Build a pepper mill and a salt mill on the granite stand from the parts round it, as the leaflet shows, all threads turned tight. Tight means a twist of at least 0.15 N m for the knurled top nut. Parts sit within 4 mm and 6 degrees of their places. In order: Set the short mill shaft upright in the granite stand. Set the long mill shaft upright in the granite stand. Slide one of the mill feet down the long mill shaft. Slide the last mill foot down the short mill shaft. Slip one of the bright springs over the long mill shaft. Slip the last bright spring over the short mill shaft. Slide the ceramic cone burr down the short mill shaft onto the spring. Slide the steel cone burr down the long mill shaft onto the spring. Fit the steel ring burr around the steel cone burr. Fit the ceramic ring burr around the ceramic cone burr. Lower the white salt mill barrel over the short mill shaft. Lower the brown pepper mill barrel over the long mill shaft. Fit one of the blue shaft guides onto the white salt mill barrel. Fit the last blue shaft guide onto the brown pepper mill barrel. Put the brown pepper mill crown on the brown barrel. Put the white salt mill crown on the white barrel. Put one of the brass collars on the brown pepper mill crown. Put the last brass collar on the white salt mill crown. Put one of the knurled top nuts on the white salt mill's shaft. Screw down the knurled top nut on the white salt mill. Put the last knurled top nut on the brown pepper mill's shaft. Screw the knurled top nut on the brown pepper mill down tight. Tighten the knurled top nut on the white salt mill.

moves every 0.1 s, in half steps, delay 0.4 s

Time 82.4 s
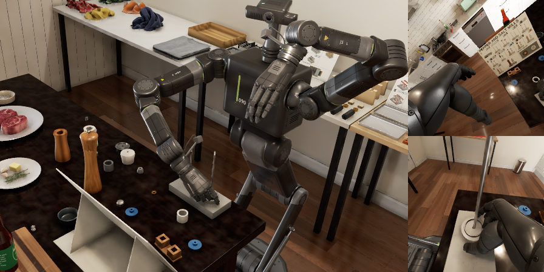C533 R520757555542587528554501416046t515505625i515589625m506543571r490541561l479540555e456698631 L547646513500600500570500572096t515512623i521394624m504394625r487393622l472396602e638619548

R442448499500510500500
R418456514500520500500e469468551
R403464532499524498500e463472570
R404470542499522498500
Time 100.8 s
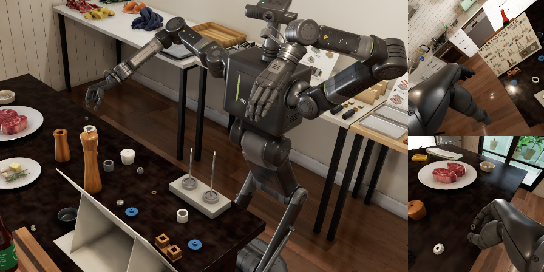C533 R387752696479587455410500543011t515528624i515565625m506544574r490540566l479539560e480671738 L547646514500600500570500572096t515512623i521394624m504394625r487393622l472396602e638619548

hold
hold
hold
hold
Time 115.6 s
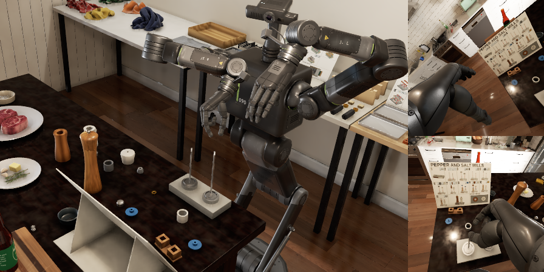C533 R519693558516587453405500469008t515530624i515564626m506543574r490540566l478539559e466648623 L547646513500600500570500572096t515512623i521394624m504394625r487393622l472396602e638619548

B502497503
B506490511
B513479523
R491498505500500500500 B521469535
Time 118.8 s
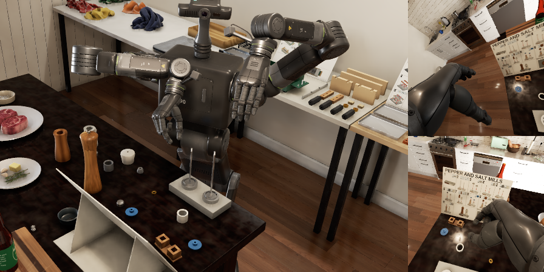C533 R484693544533587463425500434010t515529624i516565626m506543574r490540566l478539559e411649587 L533646516500600500536500593096t515512623i521394624m504394625r487393622l472396602e604619583

R386520476500496500500
R386522476
R386522476498498501500
R386522478498498501500
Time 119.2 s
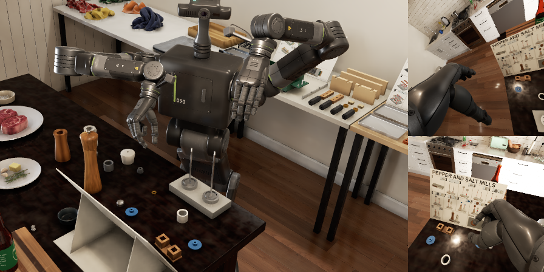C533 R461696539534587464426500432011t515528624i516565626m506543574r490540566l478539559e390657602 L533646516500600500536500593096t515512623i521394624m504394625r487393622l472396602e604619583

R386522476e462530573
R388522476500498500500e470524566
R388520476e477522557
R386522476500496500500e482524551
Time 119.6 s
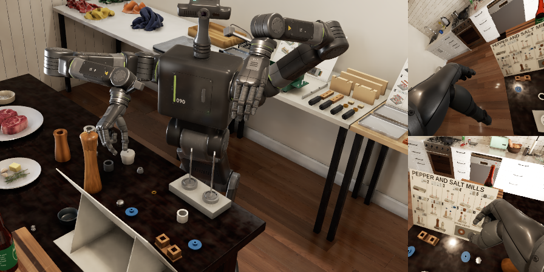C533 R441700535534587464428500431011t515528624i516565626m506543574r490540566l478539559e380664614 L533646516500600500536500593096t515512623i521394624m504394625r487393622l472396602e604619583

R390526477e485522543
R393532478497496499500e490520533
R397544477
R404558478498498501500
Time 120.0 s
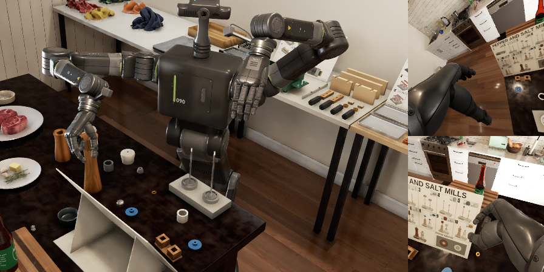C533 R415706529535587465429500429011t515528624i516565626m506543574r490540566l478539559e373671630 L533646516500600500536500593096t515512623i521394624m504394625r487393622l472396602e604619583

R418574482500498500500
R429586484500498500500
R443598488
R454604490498498501500e503534490
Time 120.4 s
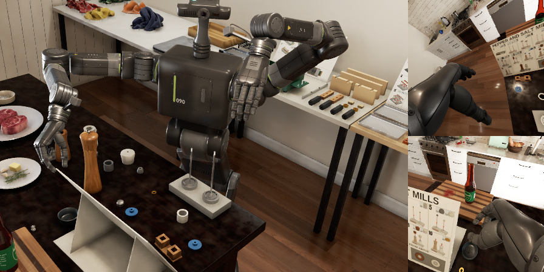C533 R397713525536587466431500428011t515528624i516565626m506543574r490540566l478539559e372674634 L533646516500600500536500593096t515512623i521394624m504394625r487393622l472396602e604619583

R464608494e505532483
R470600493498498501500
R477588495
R482572496
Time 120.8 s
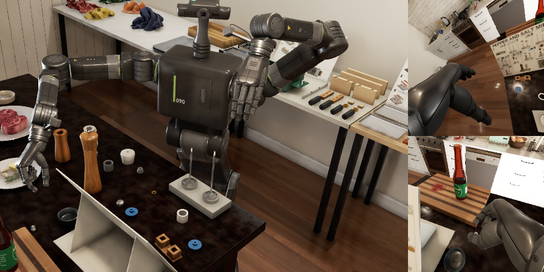C533 R382734521537587467432501426011t515528624i516565626m506543574r490540566l478539559e372682634 L533646516500600500536500593096t515512623i521394624m504394625r487393622l472396602e604619583

R490550497
R496528499
R501510502
R501502502
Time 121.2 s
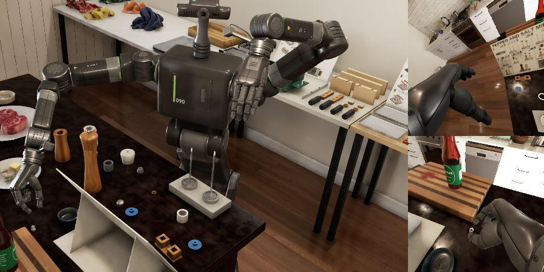C533 R376753520538586467433500425011t515528624i516565626m506543574r490540566l478539559e373689630 L533646516500600500536500593096t515512623i521394624m504394625r487393622l472396602e604619583

hold
hold
hold
hold
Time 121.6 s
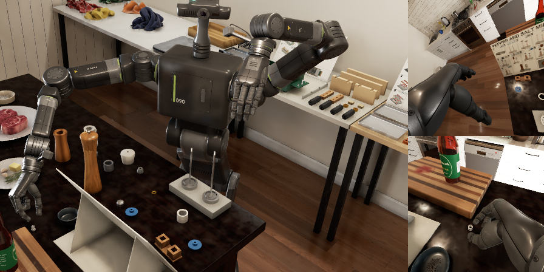C533 R376757520537586466433500426011t515528624i516565626m506543574r490540566l478539559e374691629 L533646516500600500536500593096t515512623i521394624m504394625r487393622l472396602e604619583

R504498501
hold
hold
hold
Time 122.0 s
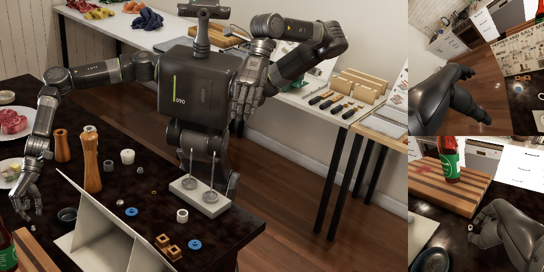C533 R376757520537586466433500426011t515528624i516565626m506543574r490540566l478539559e374691629 L533646516500600500536500593096t515512623i521394624m504394625r487393622l472396602e604619583

R501500496
R499504490
R498512482501498502500
R498520477
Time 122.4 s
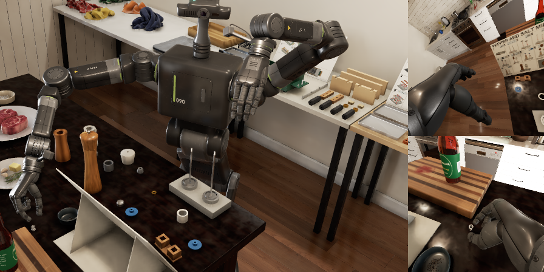C533 R376757520537586466433500426011t515528624i516565626m506543574r490540566l478539559e374691629 L533646516500600500536500593096t515512623i521394624m504394625r487393622l472396602e604619583

R500524483
R499526492
R500520500
R501514502
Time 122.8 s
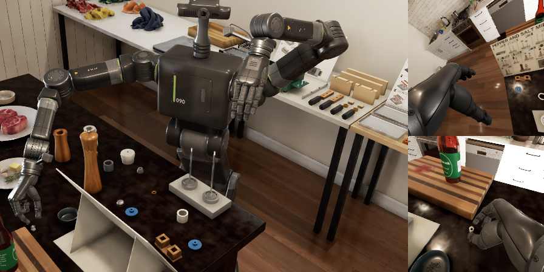C533 R376760516537587467434500425011t515528624i516565626m506543574r490540566l478539559e375693625 L533646516500600500536500593096t515512623i521394624m504394625r487393622l472396602e604619583

R501506502
hold
hold
hold
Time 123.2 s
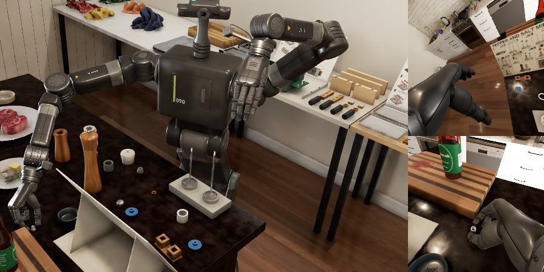C533 R376764515537587467434500425011t515528624i516565626m506543574r490540566l478539559e376695623 L533646516500600500536500593096t515512623i521394624m504394625r487393622l472396602e604619583

Rt500505500i500495500
hold
Rt500505500i500494500
Rt500505500i500494500
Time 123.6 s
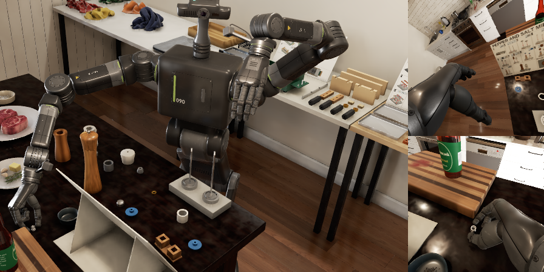C533 R376765515537587467434500425011t515528624i516565626m506543574r490540566l478539559e376695623 L533646516500600500536500593096t515512623i521394624m504394625r487393622l472396602e604619583

Ri501494500
Rt500502499i500496499
Rt500506498i501493497m500500498r500500498l501500499
Rt501511496i502489495m500500497r500500497l501500497
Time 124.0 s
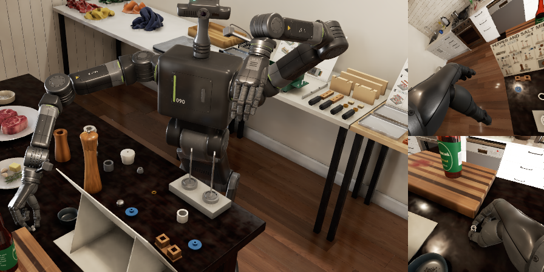C533 R376765515537587467434500425003t515534625i516559626m506543574r490540566l478539559e376695623 L533646516500600500536500593096t515512623i521394624m504394625r487393622l472396602e604619583

R500492500t502512496m500500497r500500497
R500484500t502513496i502490496m500500497r500500497l501500497
R502466499m500500497r500500497e495480504
R503446501t502511497m500500497r500500497l500500498e491470511
